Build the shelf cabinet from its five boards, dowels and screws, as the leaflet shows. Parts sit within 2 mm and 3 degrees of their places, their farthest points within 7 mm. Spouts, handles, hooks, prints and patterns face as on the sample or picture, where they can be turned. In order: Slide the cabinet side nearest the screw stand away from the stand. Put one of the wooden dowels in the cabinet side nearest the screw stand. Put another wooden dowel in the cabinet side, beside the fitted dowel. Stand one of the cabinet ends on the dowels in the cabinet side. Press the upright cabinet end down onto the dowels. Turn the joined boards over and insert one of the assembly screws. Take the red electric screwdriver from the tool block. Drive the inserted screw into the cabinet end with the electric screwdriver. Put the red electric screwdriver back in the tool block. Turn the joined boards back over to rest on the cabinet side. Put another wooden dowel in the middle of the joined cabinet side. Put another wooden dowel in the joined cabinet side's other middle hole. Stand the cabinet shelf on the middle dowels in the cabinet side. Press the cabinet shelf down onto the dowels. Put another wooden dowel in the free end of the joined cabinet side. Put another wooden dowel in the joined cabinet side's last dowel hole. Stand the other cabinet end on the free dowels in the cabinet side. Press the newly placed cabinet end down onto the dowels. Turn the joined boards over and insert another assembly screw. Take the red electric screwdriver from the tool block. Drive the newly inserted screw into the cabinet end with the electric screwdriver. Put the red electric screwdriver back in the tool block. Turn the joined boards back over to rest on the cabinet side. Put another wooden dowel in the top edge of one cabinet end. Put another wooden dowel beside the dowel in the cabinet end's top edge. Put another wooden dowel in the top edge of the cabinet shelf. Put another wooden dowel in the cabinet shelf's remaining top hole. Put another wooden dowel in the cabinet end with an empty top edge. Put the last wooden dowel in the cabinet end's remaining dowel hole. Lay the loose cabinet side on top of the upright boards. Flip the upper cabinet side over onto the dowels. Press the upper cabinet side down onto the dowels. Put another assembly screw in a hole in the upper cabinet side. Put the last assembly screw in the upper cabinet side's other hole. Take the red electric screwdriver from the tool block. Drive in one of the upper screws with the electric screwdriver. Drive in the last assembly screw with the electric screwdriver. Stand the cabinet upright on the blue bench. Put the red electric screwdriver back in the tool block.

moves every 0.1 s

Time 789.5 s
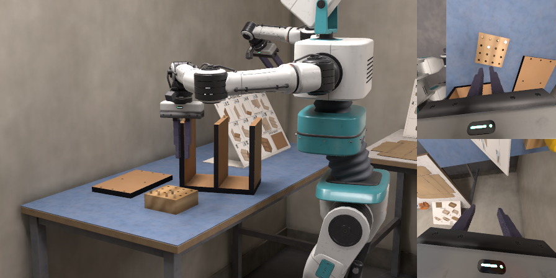C512 R580572940555571544438499578066e600530861 L479615719500600500403500523018e501550646

L477536459
L479532463
L484524472e508505486
L489516482e505500491
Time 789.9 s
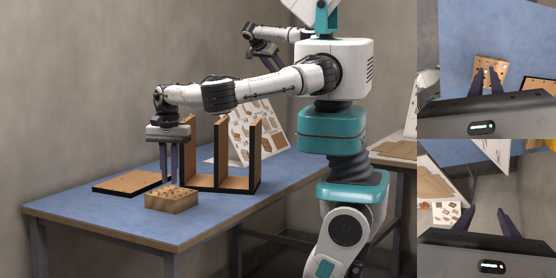C512 R580572940555571544438499578066e600530861 L468631701501600500403501523018e506555637

L494507491e502499496
Le501502499
hold
hold
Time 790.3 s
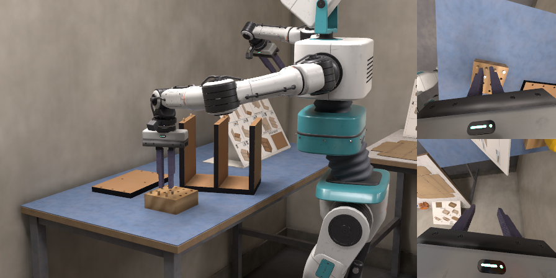C512 R580572940555571544437499578066e600530861 L467633699500600500403500523018e506555636

hold
hold
L500506501
L501512501
